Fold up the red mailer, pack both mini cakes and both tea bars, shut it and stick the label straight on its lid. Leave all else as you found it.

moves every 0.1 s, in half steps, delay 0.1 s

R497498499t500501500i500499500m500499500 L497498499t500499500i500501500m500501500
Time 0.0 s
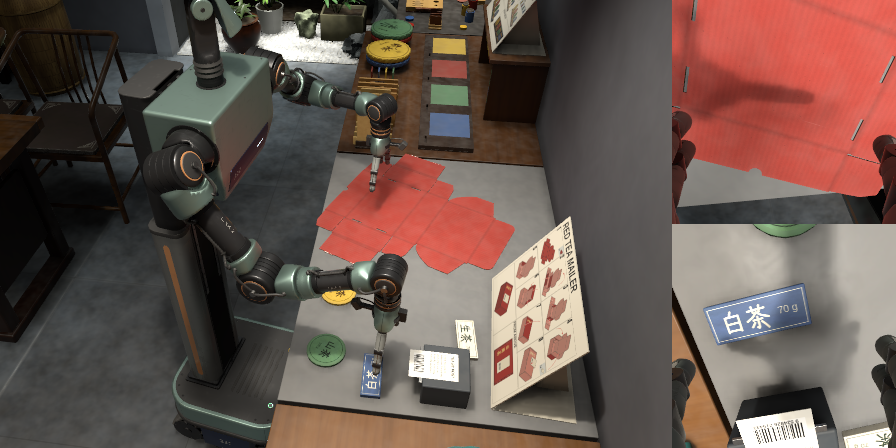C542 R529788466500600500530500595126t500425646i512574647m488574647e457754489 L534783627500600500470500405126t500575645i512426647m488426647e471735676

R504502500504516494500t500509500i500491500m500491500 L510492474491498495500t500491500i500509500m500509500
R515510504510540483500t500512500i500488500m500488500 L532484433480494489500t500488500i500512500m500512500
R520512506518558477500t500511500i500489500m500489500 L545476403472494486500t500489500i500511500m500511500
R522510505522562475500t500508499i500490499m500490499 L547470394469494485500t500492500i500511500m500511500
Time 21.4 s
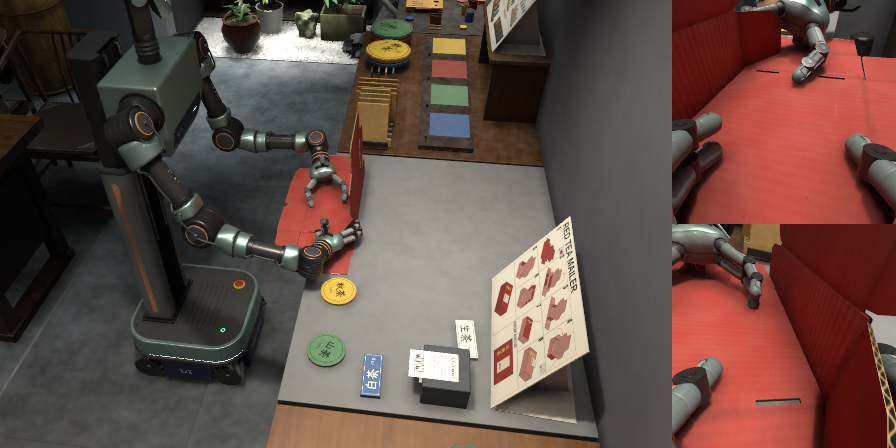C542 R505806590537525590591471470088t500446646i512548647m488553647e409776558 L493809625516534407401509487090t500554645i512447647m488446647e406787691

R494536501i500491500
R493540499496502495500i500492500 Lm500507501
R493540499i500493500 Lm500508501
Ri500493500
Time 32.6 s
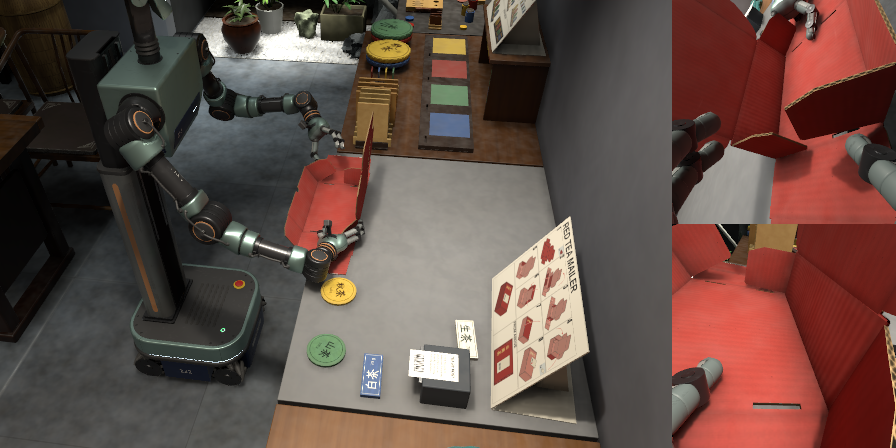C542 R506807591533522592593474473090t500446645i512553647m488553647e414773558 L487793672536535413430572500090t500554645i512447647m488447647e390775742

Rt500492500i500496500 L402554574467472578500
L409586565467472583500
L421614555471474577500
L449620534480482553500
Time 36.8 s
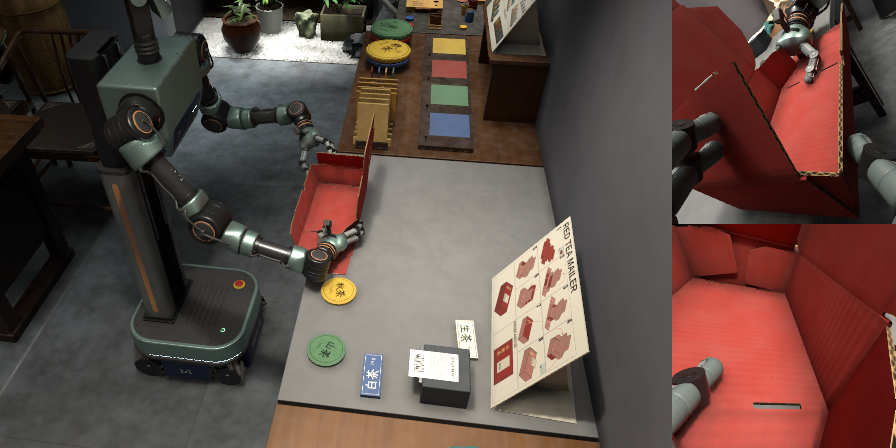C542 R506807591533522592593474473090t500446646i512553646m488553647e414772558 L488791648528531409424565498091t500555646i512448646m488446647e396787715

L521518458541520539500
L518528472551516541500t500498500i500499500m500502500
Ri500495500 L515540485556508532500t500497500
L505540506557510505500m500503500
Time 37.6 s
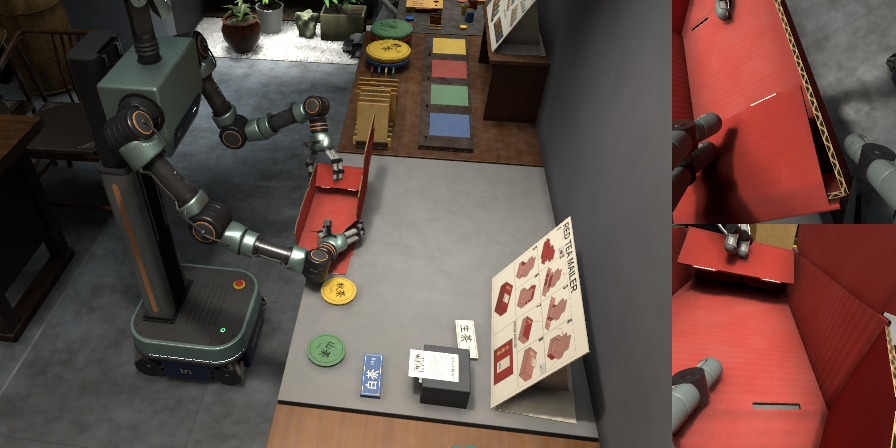C542 R506807591533522592593474473090t500446645i512553646m488553647e414772558 L490802648512582444429547553091t500553645i512447647m488442646e411785691

L511514535521542460500m500509501
Ri500496501 L512510521515526474500m500511501
Lm500512501
Lm500513501
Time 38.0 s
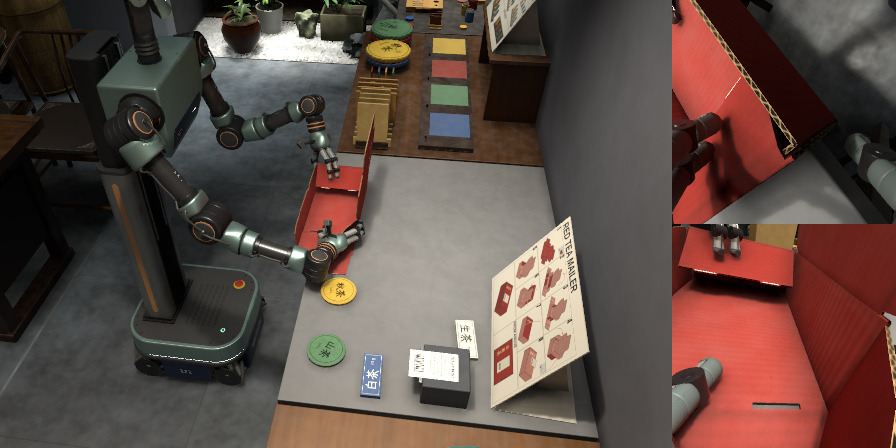C542 R506807591533522592593474473090t500446645i512553647m488553647e414772558 L491803653518585450452552571092t500554645i512447647m488441646e409786692

Lm500514501
Lm500515501
Lm500515501
Lm500515501
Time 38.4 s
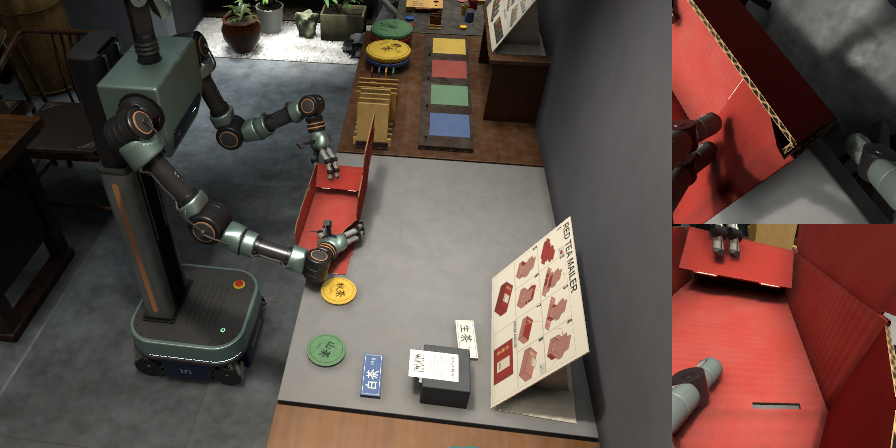C542 R506807591533522592593474473090t500446645i512553647m488553647e414773558 L491803653518585450452552571091t500554646i512447647m488444646e409786692

Rt500491499i500496500 Lm500515501
hold
Lm500514501
Lm500514500
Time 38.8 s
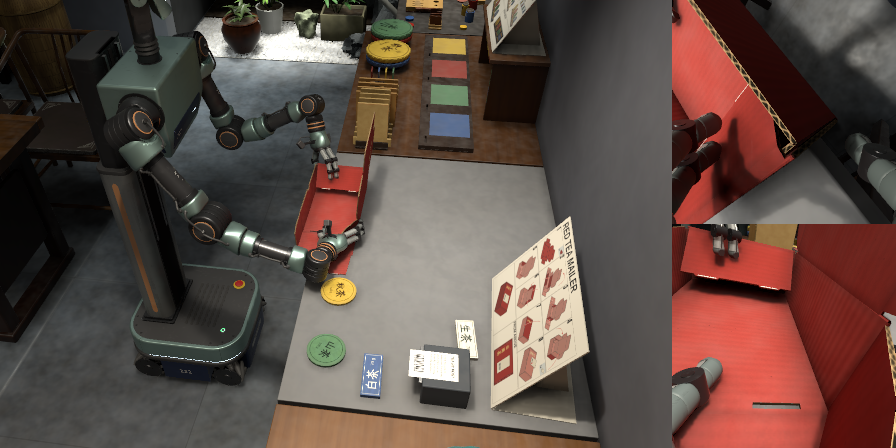C542 R506807591533522592593474473090t500446645i512553647m488553647e414772558 L491803653518585450452552571090t500554646i512447647m488447647e409786692

hold
hold
hold
hold
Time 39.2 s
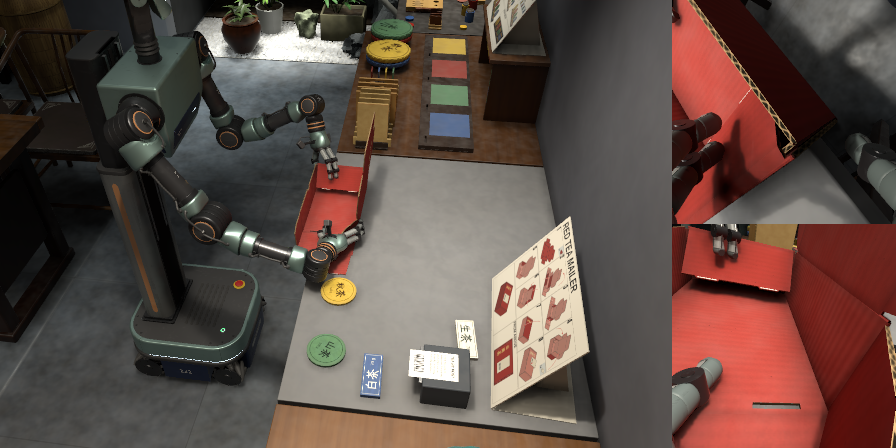C542 R506807591533522592593474473090t500446645i512553647m488553647e414772558 L491803653518585450452552571089t500554646i512447647m488448647e409786692

L520502500504512494500t500493500i500508500m500504500
L536502497508526488500t500488500i500512500m500501500
L544502496511532484500i500512500m500499500
L540502495511532484500t500492500i500512500
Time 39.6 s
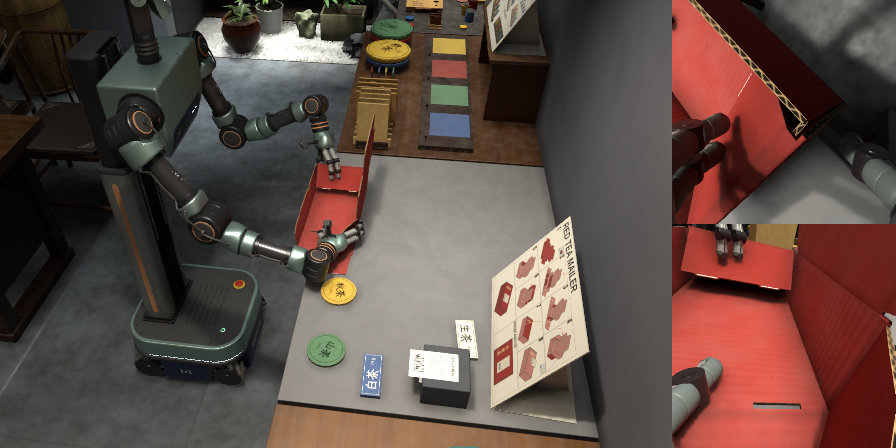C542 R506807591533522592593474473090t500446645i512553647m488553647e414772558 L496803652517586452467551579075t500544646i512457647m488448646e414784691

L532502492511534484500i500500501
L527504492510536483500t500496500i500499500
L524508489510540483500t500493500
L521510488511540484500t500489500
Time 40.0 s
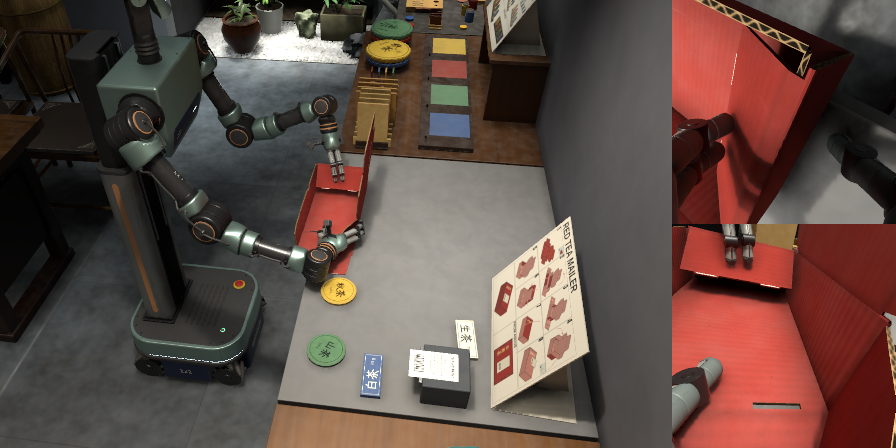C542 R506807591533522592593474473090t500446645i512553647m488553647e414772558 L502803651515587454496548588070t500539646i512455647m488448646e420781688

L518508487512534488500t500498500i500503500m500504501
L519508489514526492500t500490497i500513499m500513500
L520508491516518497500t500479493i500523497m500523499
L521508493521512502500t500469488i500530495m500529496
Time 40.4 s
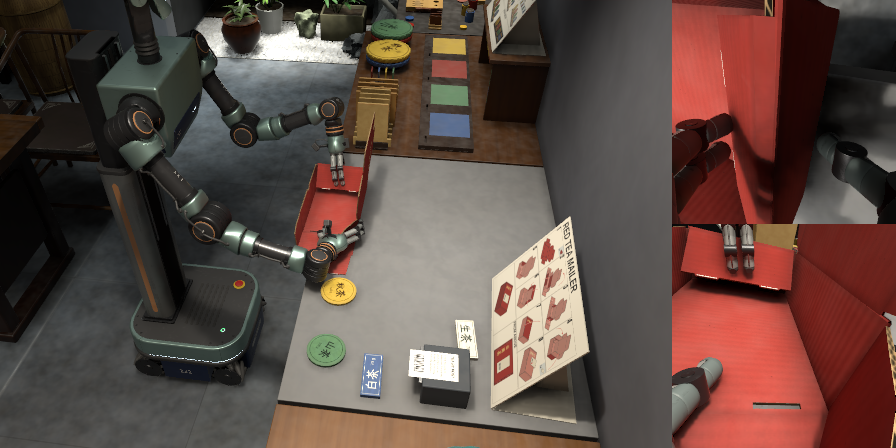C542 R506807591533522592593474473090t500446645i512553647m488553647e414773558 L505805649511591459516539591048t500526643i512462646m488460647e425778684

L519506494522510505500t500476491m500521497
L517502488520508504500t500470487i500528492m500523493
Rt500491500 L510498487512504501500t500477491i500517496m500513497
L504498489508502499500t500482495i500510499m500505500
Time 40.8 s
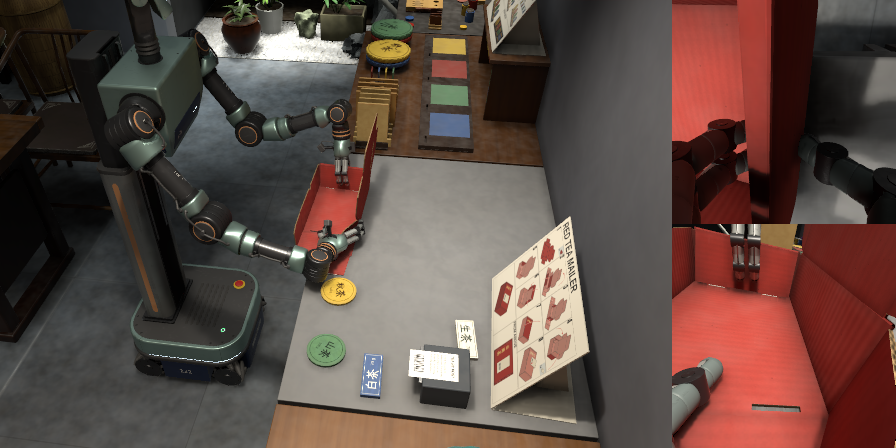C542 R506807591533522592593473473090t500446645i512553647m488553647e414772557 L508806649507596472520526594020t500517642i512480644m488480643e430774678

L502498490504500498500t500488497i500505500m500499501
L503500492502500499500t500494500i500501501m500495502
Lt500497500i500499501m500494502
Rt500490499 L503502492500500500500t500498500i500498501m500494501
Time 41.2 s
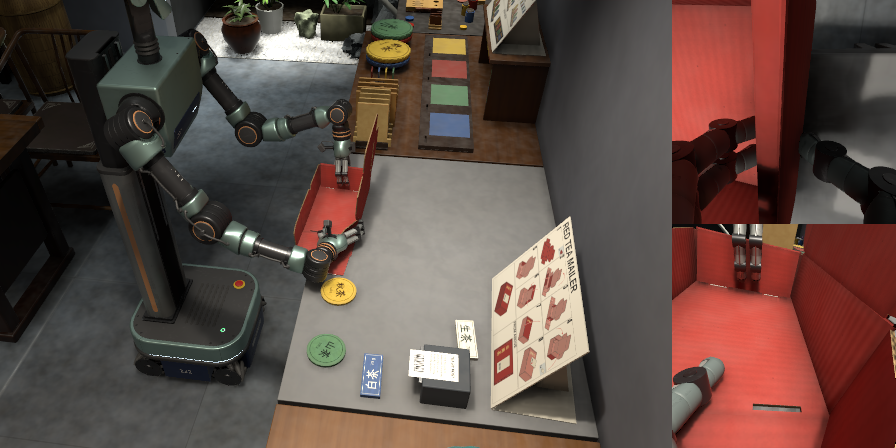C542 R506807591533522592593473473089t500447646i512554646m488553647e414772557 L508806649507596474521524595024t500518644i512478646m488476646e430774677

Lt500499500i500498500m500495500
Ri500494500 Lt500499500i500499500m500496500
L502504495t500499500i500499500m500497500
Rt500490498 Lt500499500
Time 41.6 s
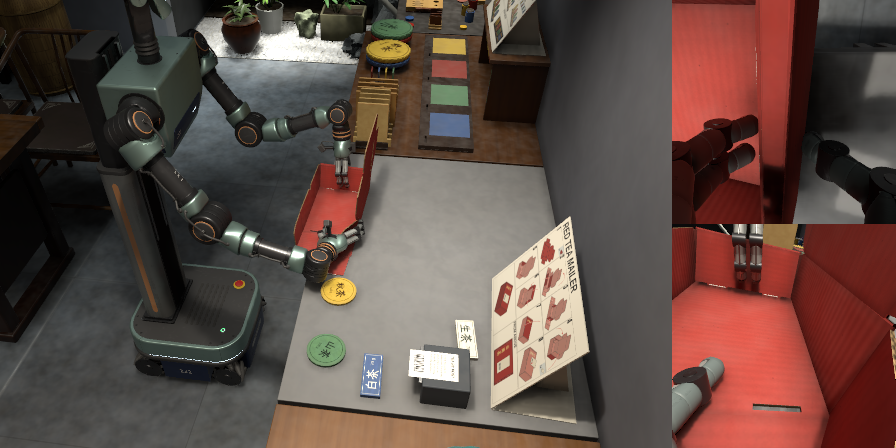C542 R506807591533522592593473473090t500447646i512554646m488553647e414772557 L508806649507597475521523595031t500521645i512474646m488471646e430774677

Lt500499500m500498500
Lt500497499m500499500
Ri500494501 L501504497496500502500t500487495i500508499m500507499
Lt500475488i500518495m500518496
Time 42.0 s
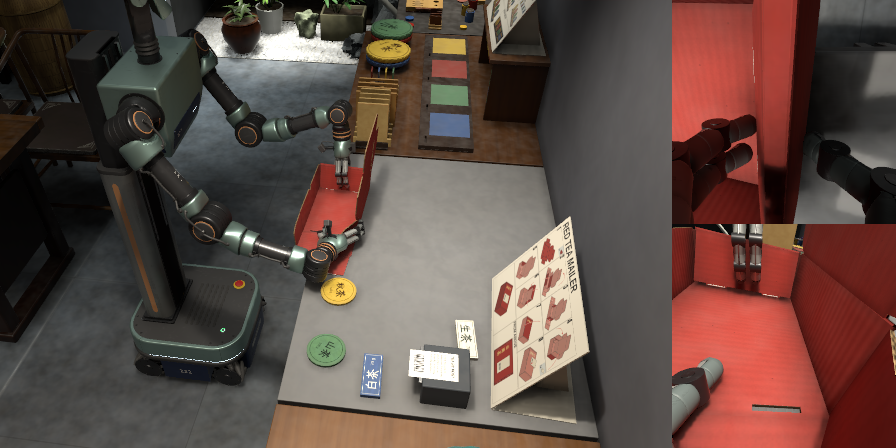C542 R506807591533522592592473473090t500446645i512553646m488553647e414772558 L508806649507596474521524595028t500519644i512475646m488473646e430774677

L502504499494500501500t500466481i500526491m500525492
L501502497492500501500
Rt500491500 L502500499492500501500t500468482i500523491m500518493
L503500501492498501500t500470483
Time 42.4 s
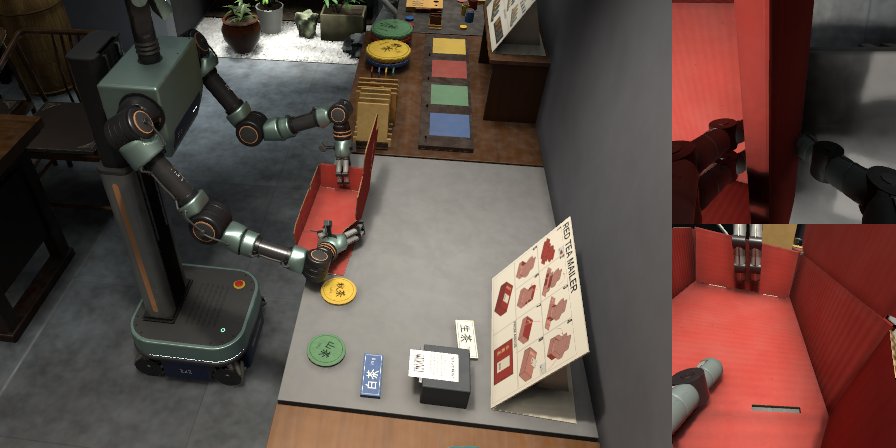C542 R507807591533522592592473473090t500446645i512553647m488553647e414773558 L508807650506596471521527594019t500515643i512479646m488479644e430774679

L502502504490498502500i500524491
L502502504490500502500t500472484m500519493
L503500503492500501500
L503500501t500473484i500524491m500520493
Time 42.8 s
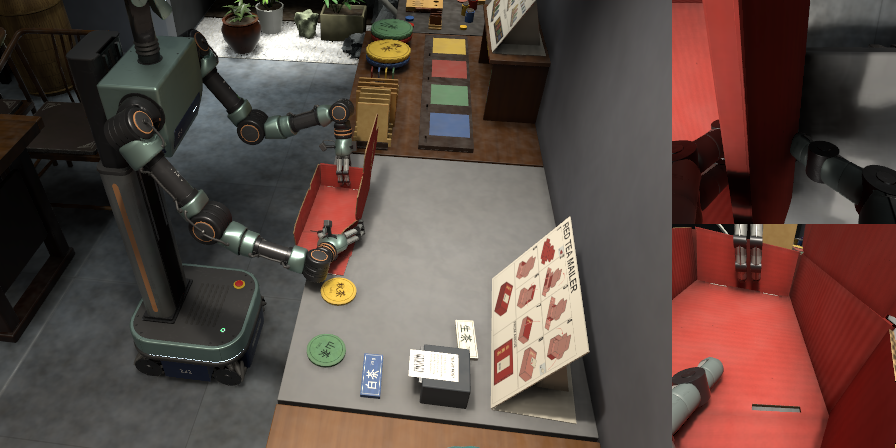C542 R506807591533522592593473473090t500446645i512553647m488553647e414772557 L508807651505594466520533592013t500511642i512481645m488480644e431774683

L503500501496500500500
hold
hold
L502498499498500501500t500473484
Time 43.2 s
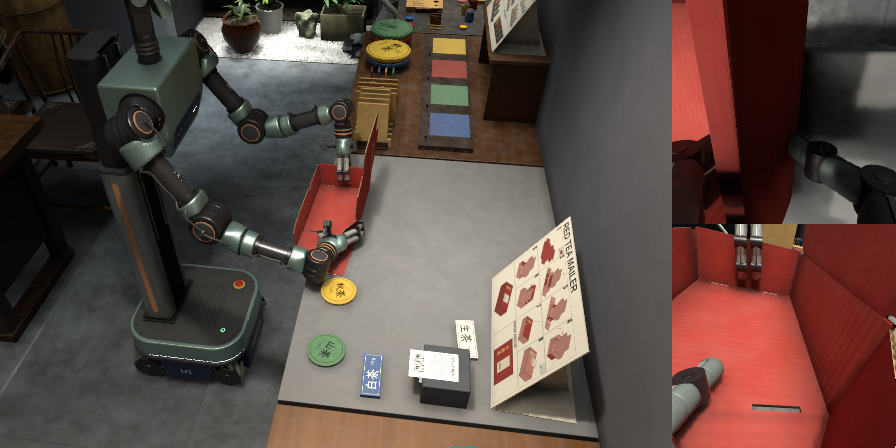C542 R506807591533522592593473473090t500446645i512553647m488553647e414772558 L508807651505593464520534592010t500510642i512483645m488482644e430775684

L503498501494500501500
L503496501490500502500
L502496499490500502500
L501494497490500502500t500474484i500517493m500515494
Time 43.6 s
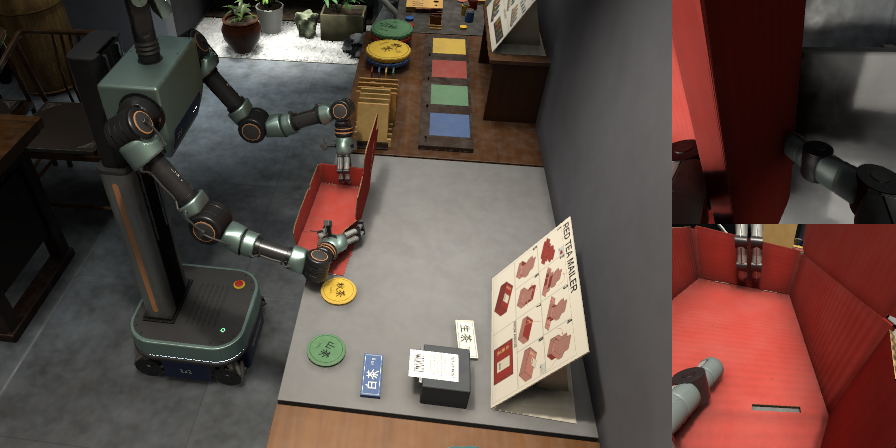C542 R506807591533522592593474473090t500446645i512553647m488553647e414772557 L509807651504591460520539590004t500507642i512487644m488486643e431775686

L501494497489500500500
L501494497489500500500
L501494497490500502500i500519492m500517493
L501494497490500502500
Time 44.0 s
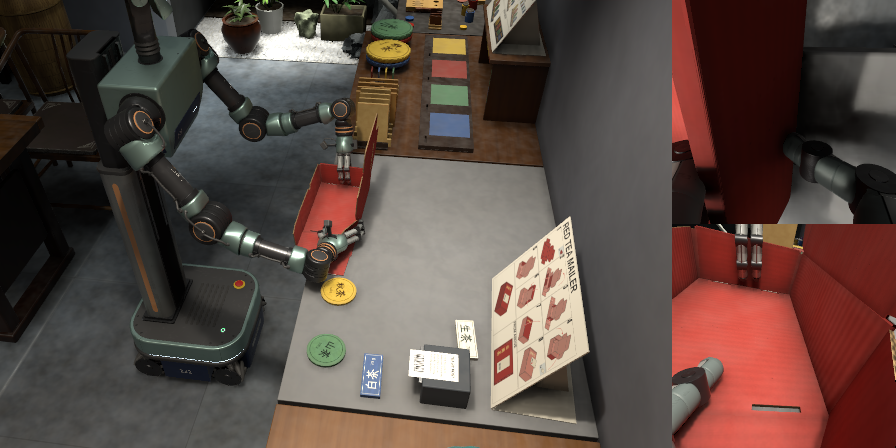C542 R506807591533522592593474473090t500446645i512553647m488553647e414773557 L509807652504589455519544588004t500507642i512487645m488485644e431775689

L501492497490500502500
L502492499489500500500
Rt500491499i500494500 L502492499487500501500
L502492499487502501500
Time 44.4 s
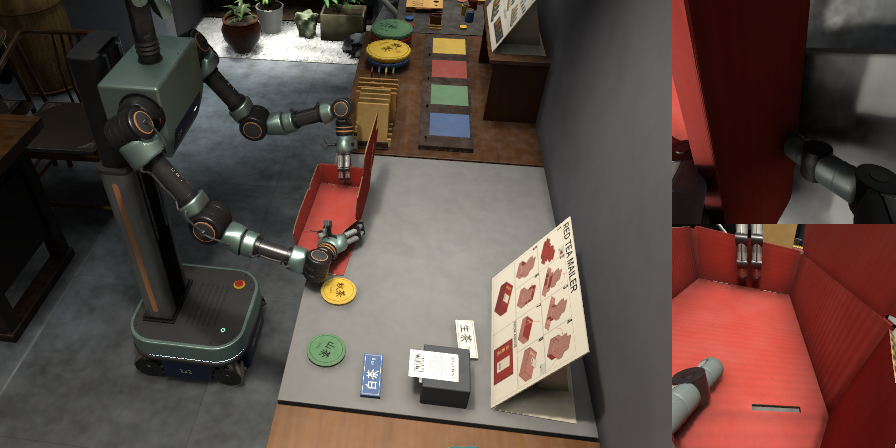C542 R507807591533522592593474473090t500446645i512553647m488553647e414773557 L509807651503587451518548586005t500508642i512487645m488485644e431775691

L502492499487502501500
Rt500492500 L502492499487502501500
hold
Ri500494501 L502492499489502500500
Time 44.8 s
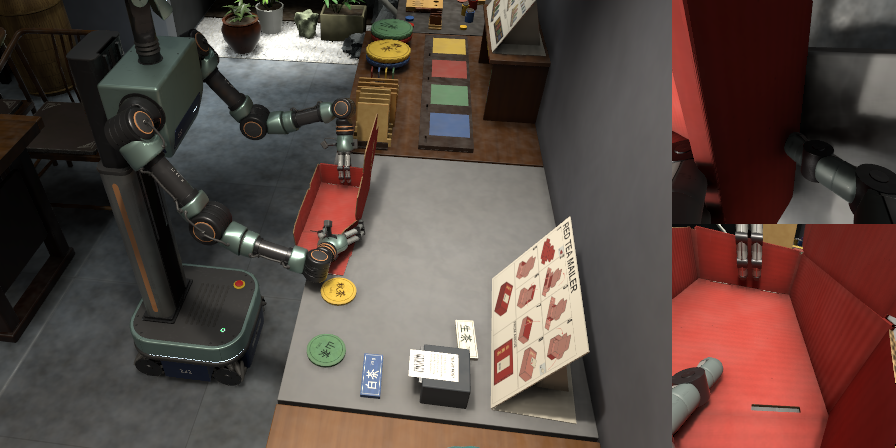C542 R507807591533522592593474473090t500446646i512553646m488553647e414773557 L509807651503586448518550584005t500509643i512487645m488486645e431775692

hold
hold
L501498502496500500500
L501502502502500499500
Rt500492499 L500504500506502499500
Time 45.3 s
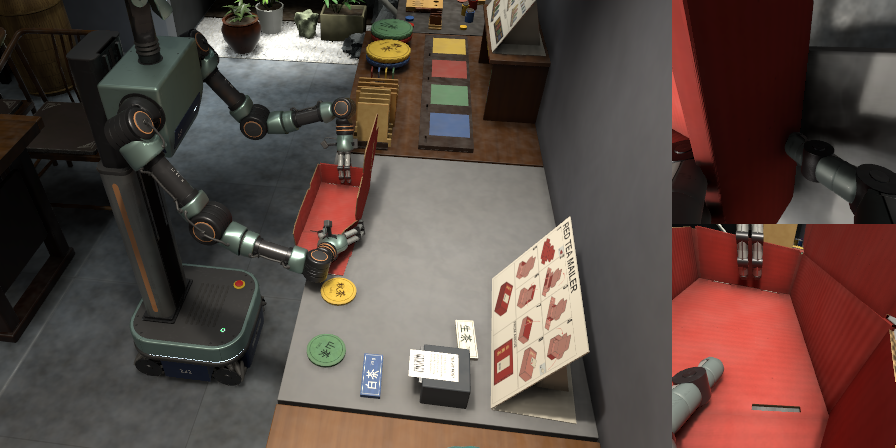C542 R506807591533522592593474473090t500446646i512553647m488553647e414773557 L509807651503586449518549585005t500508642i512487645m488486645e431775691

L500508500508502499500m500518491
L500512500506502499500
Rt500491499 L500516500
L500520500496500502500
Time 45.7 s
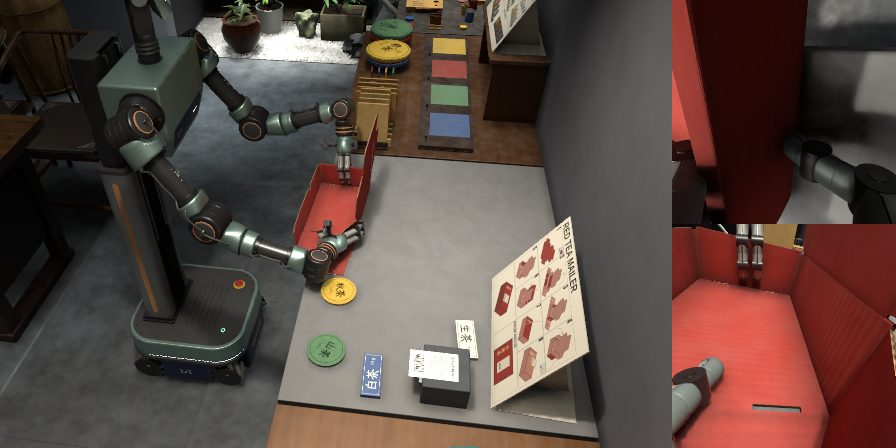C542 R506807591533522592592473473089t500447646i512553647m488553647e414772558 L509807652504589455520544588004t500507642i512487645m488485645e431775689

L500524500493498503500
hold
Rt500490499i500493500 Lt500476486i500520491m500519490
L500522500
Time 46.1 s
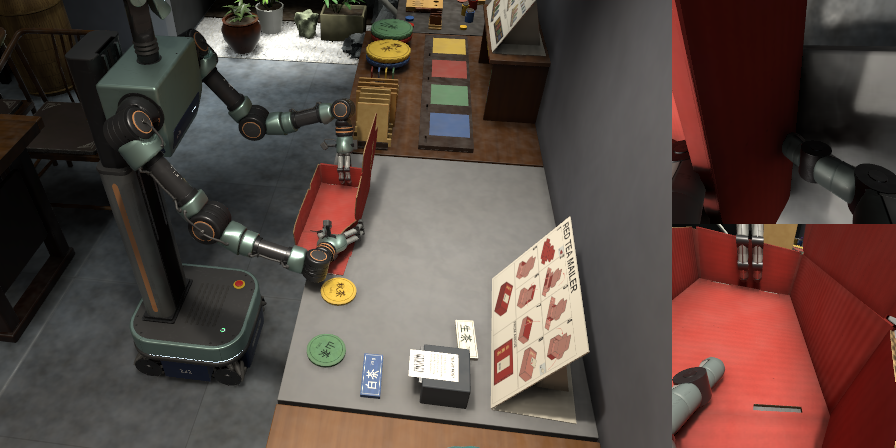C542 R506807591533522592592473473089t500447645i512553647m488553647e414772558 L509808652504588453519546587004t500506641i512486645m488485644e431775690

hold
Lt500482490i500516494m500515493
Rt500489499 L499518498503502501500t500494497i500506498m500505498
L499514498509502500500t500501500i500499500m500499500
L498510496511500500500t500502500i500498500m500498500
L498504495509500500500t500503500i500497500m500497500
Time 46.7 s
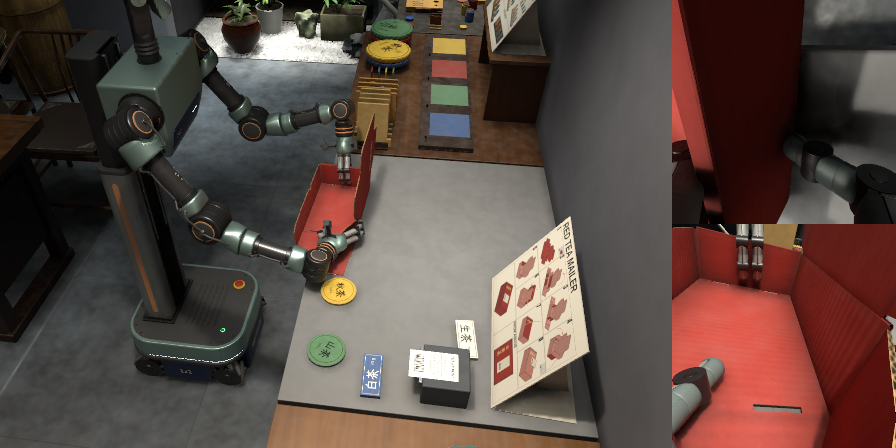C542 R506807591533522592592473473089t500447645i512552646m488553647e414772558 L509808652505590457520541589007t500508641i512484645m488483645e431775687

L498496495507500501500t500504500i500496500m500496500
L498490496506500499500t500519502i500487501m500487501
Rt500489499 L495476498502500490500t500532503i500479502m500479502
L490462502498500481500t500534502i500478501m500477502
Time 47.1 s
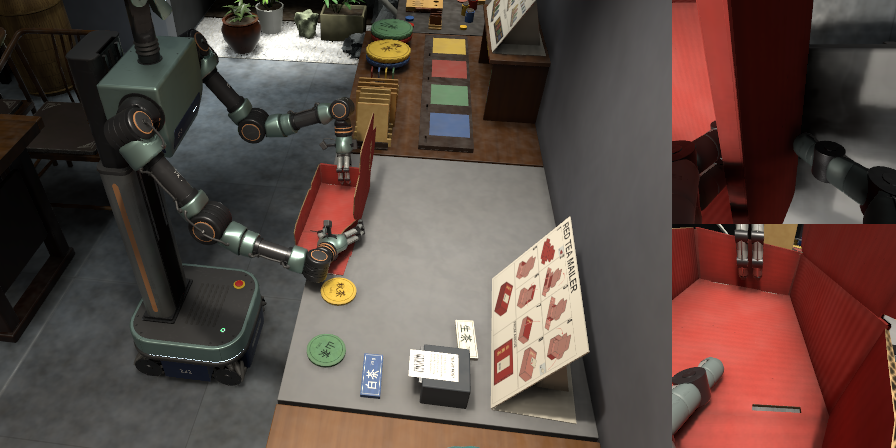C542 R506807591533522592592473473089t500446645i512552646m488553647e414773558 L508804650508592461521537590037t500526644i512473646m488471646e430775685

Ri500496501 L489450505495500474500t500519501m500486501
L493444503491500471500t500506500
L497440503489502470500
Ri500496500 L500438504484500474500i500498500m500499500
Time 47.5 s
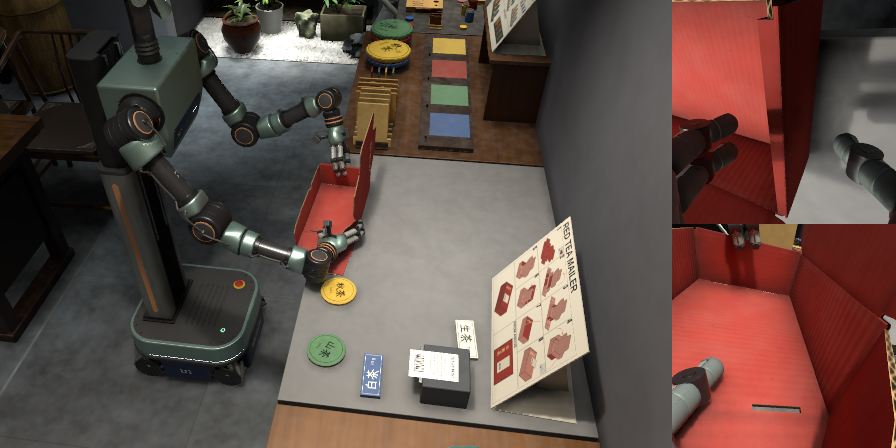C542 R506807591533522592592473473089t500446645i512552647m488553647e414773558 L507793651526586456529537588070t500545645i512458646m488458647e423780686

Ri500497500 L510444507478486501500
L518456505472472530500
L520466500469468549500
Ri500497500 L510478493468470556500
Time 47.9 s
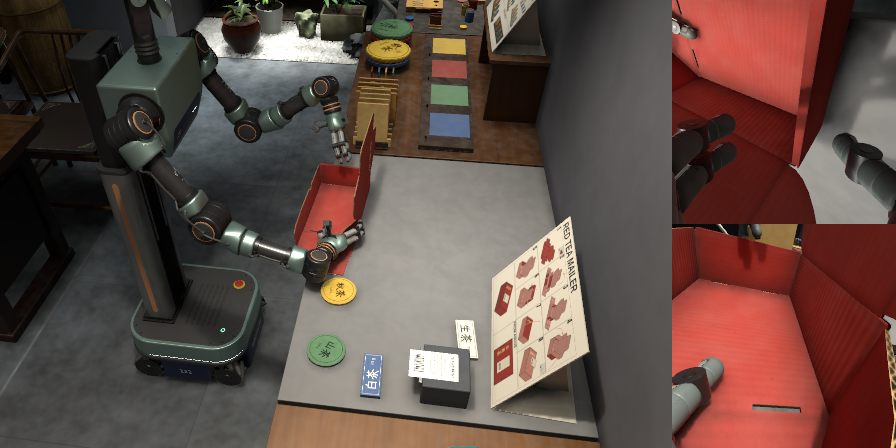C542 R506807591533522592592473473089t500447645i512552647m488553647e414773558 L509782651523580445509555583070t500545645i512457646m488457647e429777693

L499484487467476559500
L490490483468480560500
Ri500498500 L486494482468484560500
L484498483468484560500
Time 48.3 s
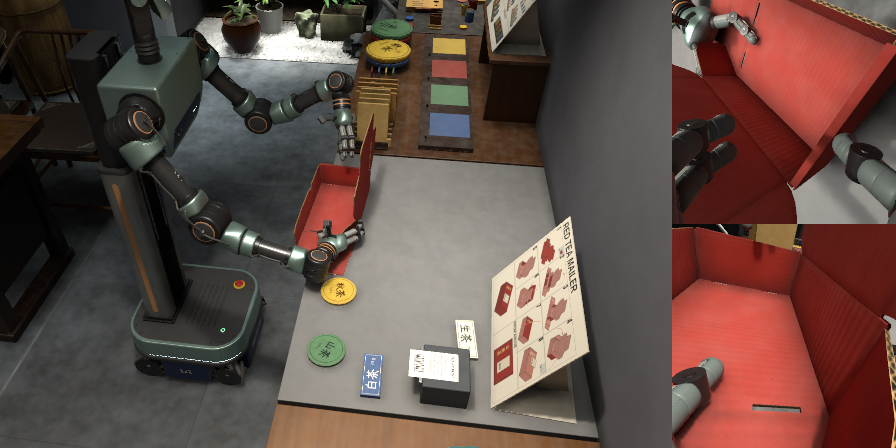C542 R506807591533522592592473473089t500447645i512552647m488553647e414773558 L507779647501570429471568567070t500545645i512457646m488457647e435772698

Rt500488498 L485502487470484561500
Ri500498500 L489504490473484562500
L493508494478480563500
Rt500488499i500499500 L497512499481478561500
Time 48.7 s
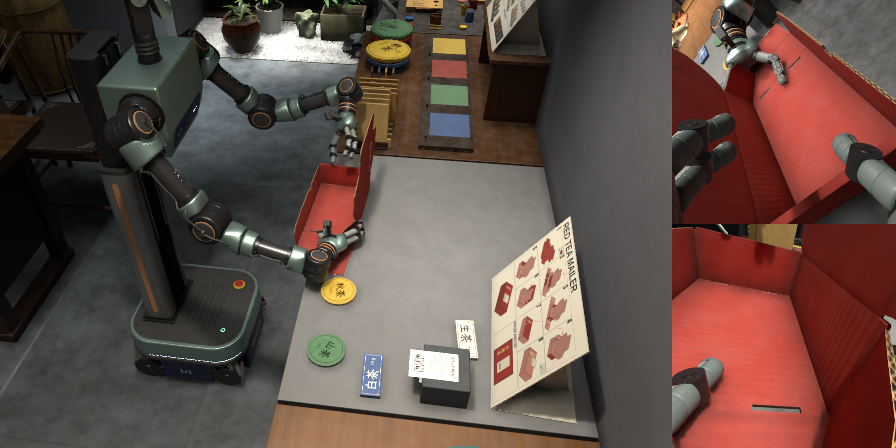C542 R506807591533522592592473473089t500446645i512552647m488553647e414773558 L504779645483551416435559548070t500545645i512457646m488457647e437770701

L503516503484476562500
L508522508488472562500
L513528514493470562500
L516530517497472556500
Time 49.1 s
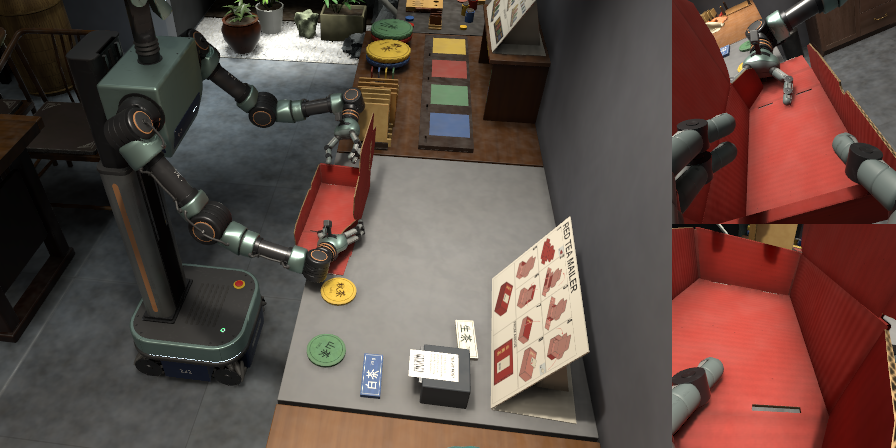C542 R506807591533522592592473473089t500447645i512552646m488553647e414773558 L504783646482534408408527528070t500545645i512457646m488457647e437770704

L512520512499482538500
L506508504500492515500
Ri500500501
hold
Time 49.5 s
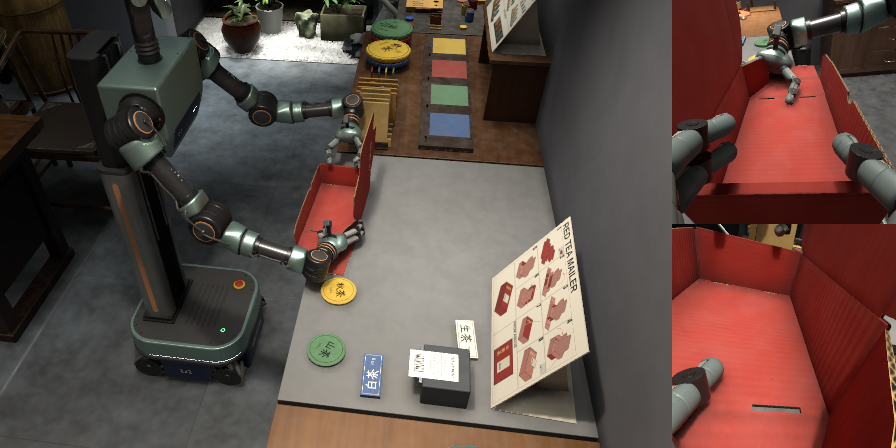C542 R506807591533522592592473473089t500447645i512553647m488553647e414772558 L506785648484531406403511520070t500545645i512457646m488457647e436770705

L502504499t500504500i500496500m500496500
Ri500499500 L507522497499504498500t500510500i500490500m500490500
L513538494500506500500
L511540495500506500500t500506500
L505536498
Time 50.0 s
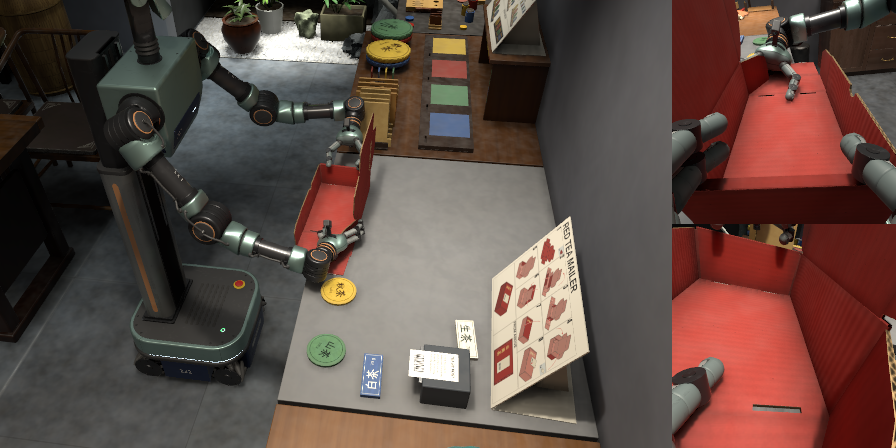C542 R506807591533522592592473473089t500447645i512553647m488553647e414772558 L507790647482530407403511523087t500553645i512449647m488449647e440768703

L503532501
L501536502m500499500
hold
Rt500486498i500498499 L502530504
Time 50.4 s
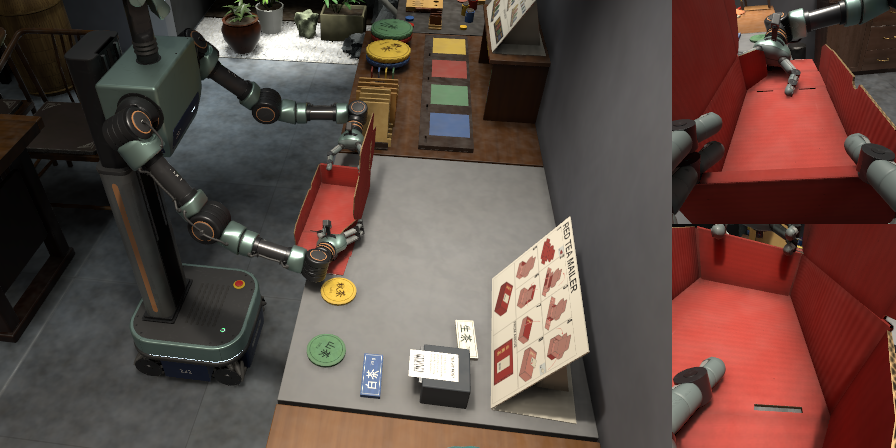C542 R506807591534522592592472473089t500448646i512554647m488553647e414772558 L508791647480530407403510524088t500553645i512448646m488447647e441766702

L502514504t500502501
L502494504
Rt500486498i500498500 L501474502
Rt500486498 L498458495
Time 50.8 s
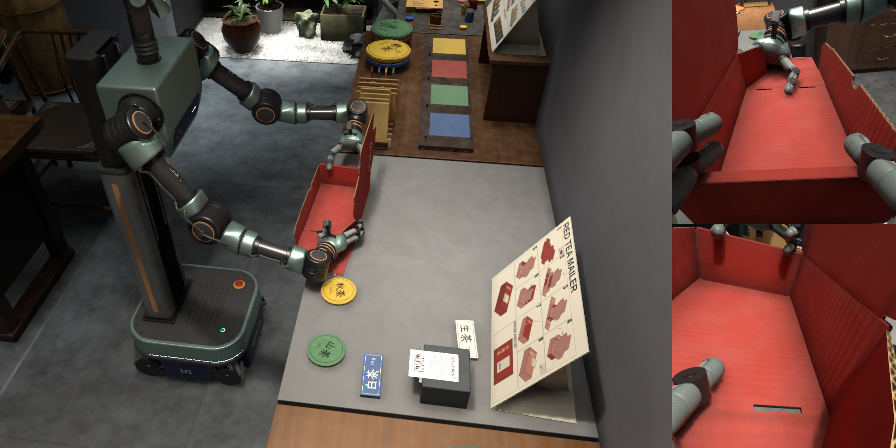C542 R507807591533522592592473473090t500446645i512553646m488553647e414773558 L508789647481531407403510524090t500555646i512448646m488447647e440767703

L478466461500506504500
L462486425501512513500t500499500
Rt500487499i500499501 L459504402507512510500
L468518403516510502500
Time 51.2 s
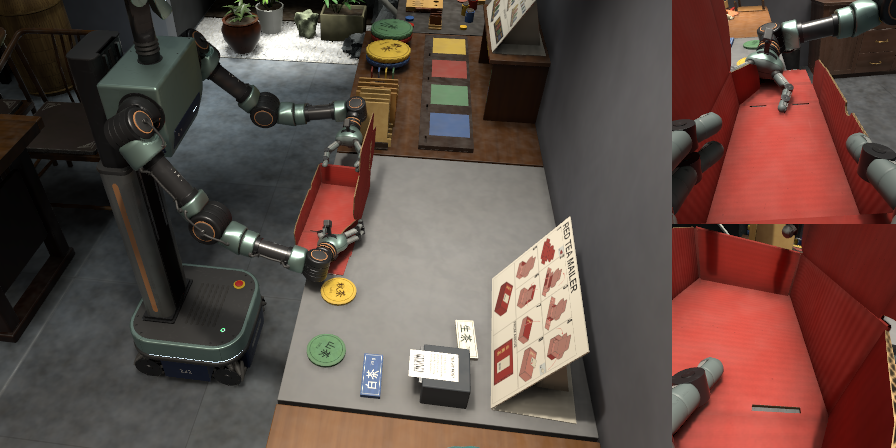C542 R506807591533522592592473473090t500446645i512553646m488553647e414773558 L502785637474531408404505529090t500555646i512448646m488447647e438770695

L484540415528506490500
L498558433541502479500
L510572463550498475500
L511574486551498477500
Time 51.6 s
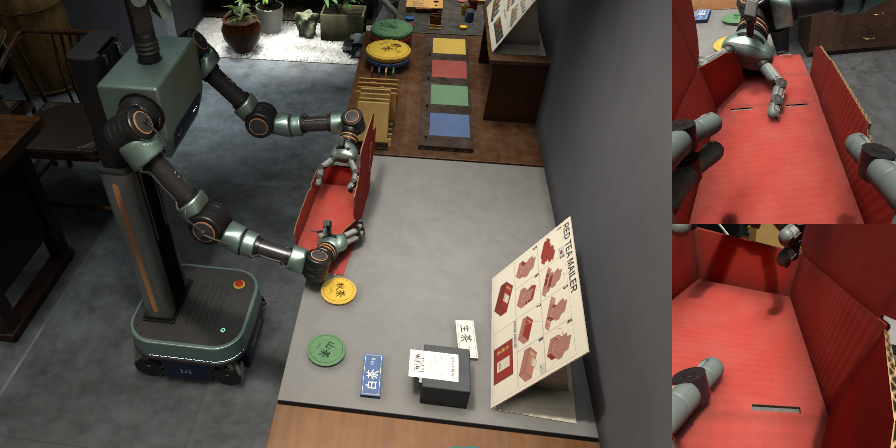C542 R506807591533522592592473473089t500446646i512553647m488553647e414772558 L499794621475553419406506533090t500554646i512448646m488447647e436770681

L512566501534498487500
L505552502514498496500
Ri500500499 L503542503
Ri500500499 L501534502
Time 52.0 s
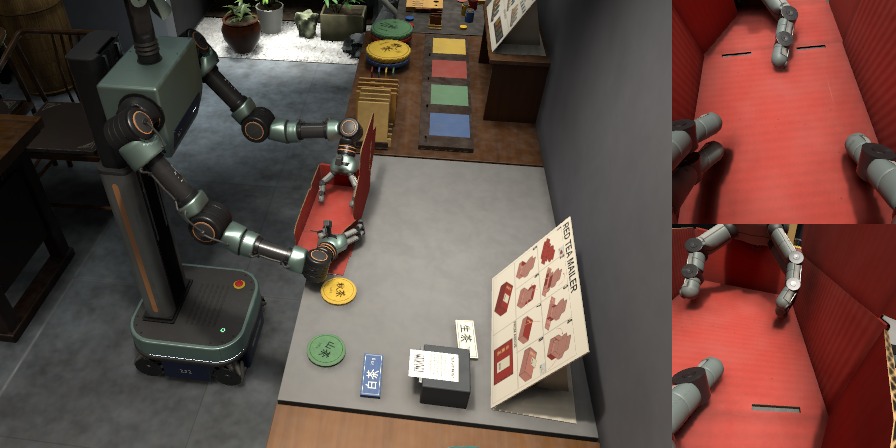C542 R506807591533522592592473473089t500446646i512553647m488553647e414772558 L501808621481569431406507533090t500554646i512448646m488447647e435770678

L501526502
Rt500487498i500500501 L501532502t500499500
Ri500499501 L501534502
Lt500499500
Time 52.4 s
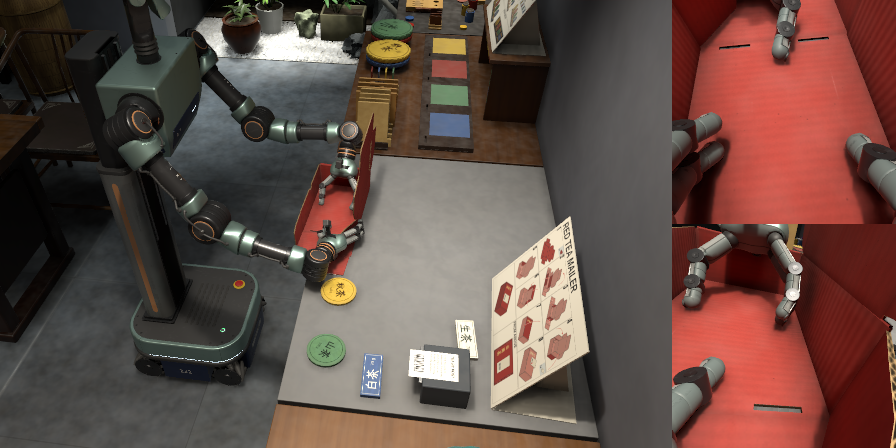C542 R506807591533522592592472473089t500448646i512554646m488553647e414772558 L501808621481569430406507533090t500555645i512448646m488448646e436769678

Lm500498500
Rt500485498i500497500 Lt500498500
R496534502
R496520502t500485497 Lm500498501
R497502497t500484497i500497500
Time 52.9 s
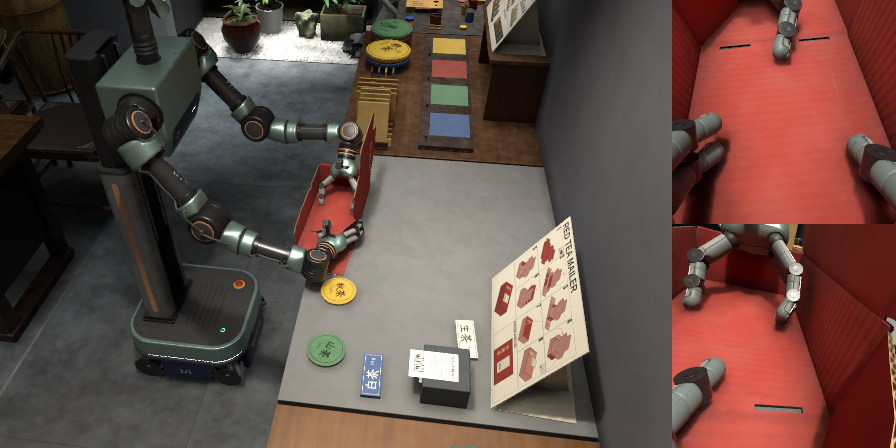C542 R506807591534522591592472473089t500448646i512554647m488553647e413773558 L501808620481569430406507533090t500555645i512448646m488448646e436769678

R497494477 Lt500497501
R491488456497502497500i500496500 Lm500496501
R479484444504508514500t500495499 Lt500495502m500495501
R468482448514516536500t500506502 Lt500494502
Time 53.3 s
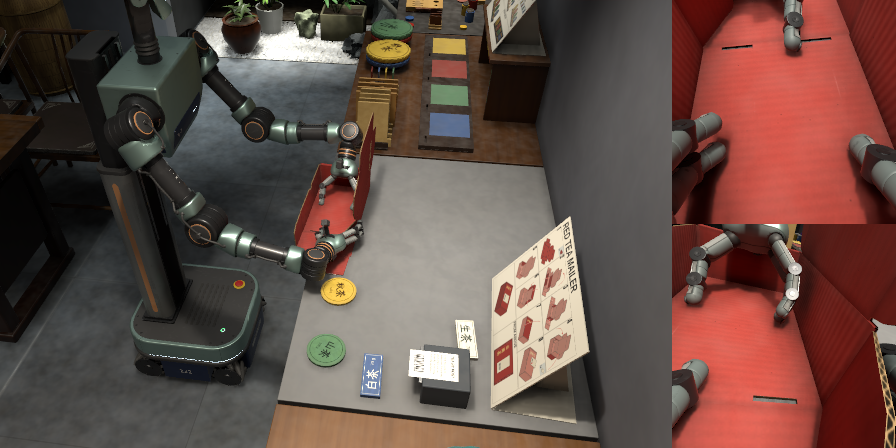C542 R505805585535524590592472472103t500433643i512554646m488553647e409774553 L502808620481568430406508533091t500557645i512448646m488449646e436770678

R460480465524524559500t500511502 Lm500494501
R457476482532530576500t500511502 Lt500494501m500494501
R465472500537530582500t500507501 Lt500494501m500494501
R478468514536526580500i500498501 Lt500494501m500494501
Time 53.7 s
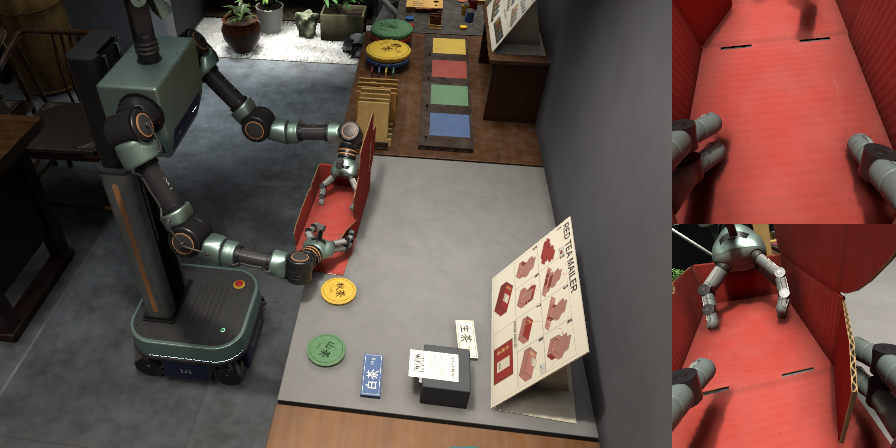C542 R496800579540526588587519455092t500443645i512552646m488553647e396779548 L501808621481569430406507533090t500556646i512448646m488449647e436769678

R493466529538524580500i500501500m500499500 Lt500494501m500494501
R505468540538528581500t500501500i500502500
R515474548534532577500 Lt500493501m500493500
R521482552528532567500
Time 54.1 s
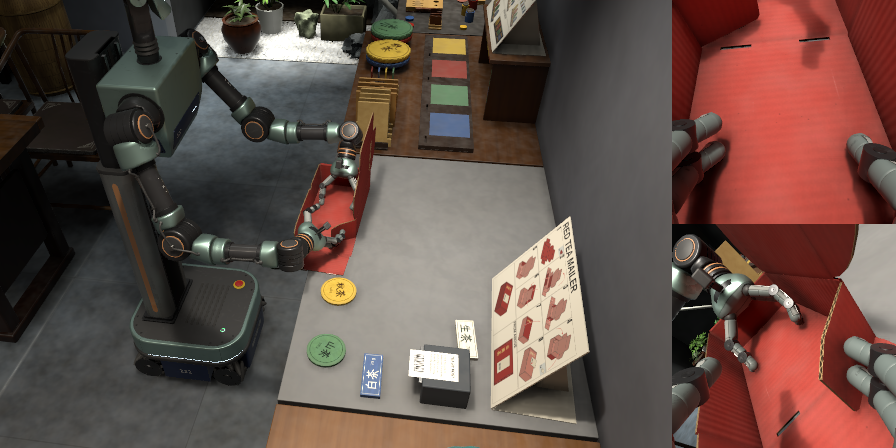C542 R495792586543528586546576453091t500446646i512552647m488555646e393781552 L501808621481569430406508533090t500555646i512448646m488448647e435770678

R529488555520530555500m500497500
R535494554512530543500 Lm500493500
R543498553503532531500 Lm500493500
R546502549496534521500m500500501
